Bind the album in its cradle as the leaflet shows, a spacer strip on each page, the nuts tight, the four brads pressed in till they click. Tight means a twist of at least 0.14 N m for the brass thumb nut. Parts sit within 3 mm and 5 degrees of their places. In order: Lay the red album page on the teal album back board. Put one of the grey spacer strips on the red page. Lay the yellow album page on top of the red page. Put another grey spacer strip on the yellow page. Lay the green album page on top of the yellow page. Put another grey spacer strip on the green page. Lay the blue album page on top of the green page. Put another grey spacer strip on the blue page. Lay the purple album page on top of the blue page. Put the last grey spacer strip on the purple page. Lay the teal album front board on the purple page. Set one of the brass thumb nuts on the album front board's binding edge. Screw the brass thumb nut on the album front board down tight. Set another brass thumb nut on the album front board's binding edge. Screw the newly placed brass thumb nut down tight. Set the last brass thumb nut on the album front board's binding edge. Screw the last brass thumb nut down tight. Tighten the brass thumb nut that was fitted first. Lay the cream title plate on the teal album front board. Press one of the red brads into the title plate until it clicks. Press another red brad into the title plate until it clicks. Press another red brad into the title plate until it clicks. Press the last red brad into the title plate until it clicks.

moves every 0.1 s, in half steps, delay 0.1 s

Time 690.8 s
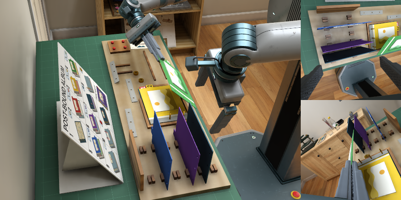C541 R514687514549530418437577490001e537675634 L543656420492593535478464591128e632573388

R440576490529508415500
R453580491528510420500
R461578493525510427500
R473566496521508442500
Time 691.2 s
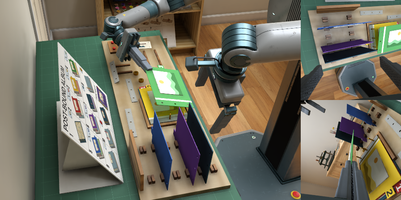C541 R505699513557517420478597505001e534678620 L543656420492593535478464591128e632573388

R483548497516506460500
R492528498510504476500
hold
R501504502
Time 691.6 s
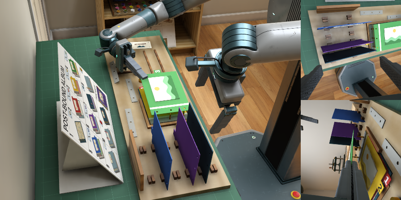C541 R503706512558512419497599513001e533680614 L543656420492593535478464591128e632573388

hold
hold
hold
R501502502
R501508502501500502500
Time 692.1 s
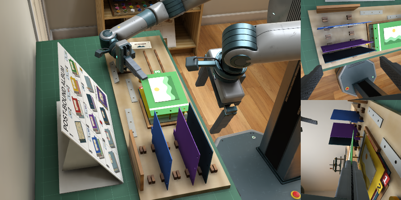C541 R503706512557512419497599513001e533680614 L543656420492593535478464591128e632573388

R501510502
R503512501
R503510501503500501500
R503510501506500501500
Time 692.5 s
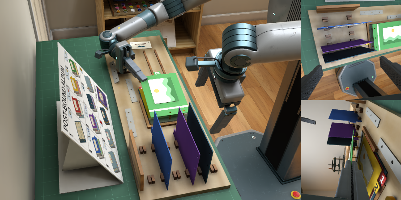C541 R503708512557513419496599514001e534680613 L543656420492593535478464591128e632573388

R503510501508500502500
R502510499511500502500
R502508499511500502500
R502506499509500503500
